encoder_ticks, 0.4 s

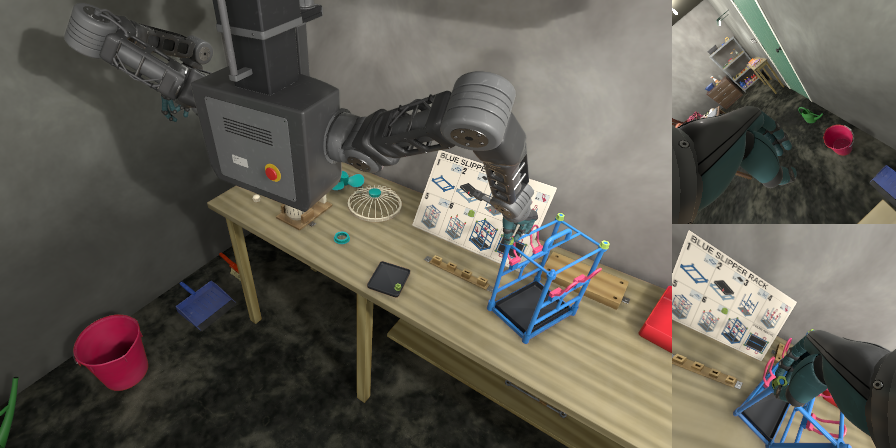R joints 31 134 -82 130 17 -4 90, 255 -567 293, 0 1 -100, 97 -24 -1, 10, tips 15 35 124, 24 60 125, 6 60 124, -10 43 55. L joints 43 144 -54 140 108 -101 166, 113 522 453, -1 1 -100, 95 -30 -1, 26, tips 15 -26 124, 24 -68 126, 6 -67 125, -10 -40 66. Torso joints 516. Base. Camera -733 -682 1078, 64 44 -63, 55 -84 -3
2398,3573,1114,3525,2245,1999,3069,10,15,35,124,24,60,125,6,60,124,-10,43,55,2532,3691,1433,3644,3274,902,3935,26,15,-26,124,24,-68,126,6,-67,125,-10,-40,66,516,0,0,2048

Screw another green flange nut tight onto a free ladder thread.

2442,3495,1192,3625,2479,1459,3360,0,18,45,121,22,52,122,6,59,124,-10,43,55,2532,3691,1434,3644,3275,901,3935,27,15,-25,124,24,-68,126,6,-68,125,-10,-41,65,516,0,0,2048
